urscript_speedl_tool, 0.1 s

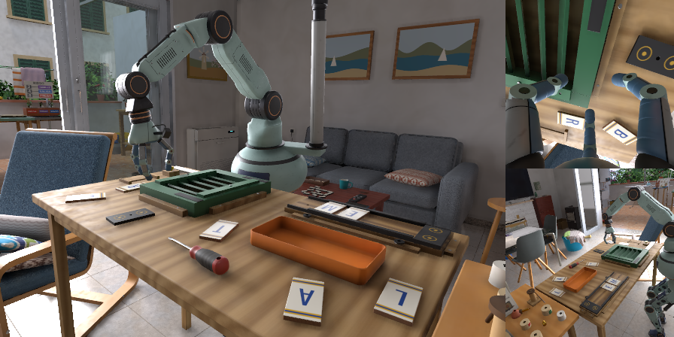R -295 220 953, 16 98 9, -84 18 -51, 75, tips 0 -45 146, 40 23 147, -39 23 146. Base. Camera 319, 1 21 98, 100 -3 0

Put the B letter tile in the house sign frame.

speedl(in_tool([-0.137, 0.194, -0.032, 0.04, 0.09, 0.13]), a=5)
rq_move(122)
set_thumb([0.000, 0.000, 0.000])
set_index([0.000, 0.000, 0.000])
set_middle([0.000, 0.000, 0.000])
set_base([0.000, 0.000, 0.00])
